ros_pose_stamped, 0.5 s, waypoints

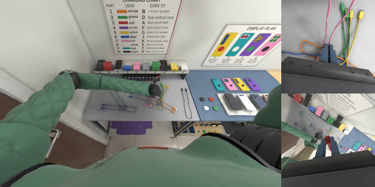R 761 -289 1504, 13 10 -99, 58 -81 0, 15. L 611 -220 836, 43 -25 -87, -49 -87 0, 3. Base. Head -9 54. Camera 137 -17 1549, 57 -9 -82, -16 -99 0
right_pose: {position: {x: 0.7606, y: -0.2891, z: 1.5044}, orientation: {x: -0.949, y: -0.305, z: -0.079, w: 0.025}}
right_gripper: {position: 0.0150}
left_pose: {position: {x: 0.6111, y: -0.2199, z: 0.8357}, orientation: {x: 0.934, y: -0.246, z: 0.250, w: 0.066}}
left_gripper: {position: 0.0030}
base: {forward: 0.0000, left: 0.0000, turn_left: 0.000}
head: {pan: -0.164, tilt: 0.948}

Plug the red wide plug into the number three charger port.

right_pose: {position: {x: 0.7596, y: -0.2878, z: 1.5121}, orientation: {x: -0.949, y: -0.304, z: -0.078, w: 0.025}}
right_gripper: {position: 0.0001}
left_pose: {position: {x: 0.6116, y: -0.2198, z: 0.8355}, orientation: {x: 0.934, y: -0.246, z: 0.252, w: 0.066}}
left_gripper: {position: 0.0038}
base: {forward: 0.0000, left: -0.0001, turn_left: 0.000}
